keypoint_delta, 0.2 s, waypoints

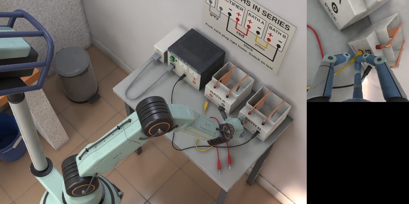R 313 1487 754, 50 69 53, 87 -36 -35, 11, tips 0 -18 145, 3 2 139, -16 9 146. Base. Camera 2391, -4 86 51, 100 4 0

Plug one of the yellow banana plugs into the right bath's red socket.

R469483500486505504511495494t500497500i513508506m496502500 B500500500
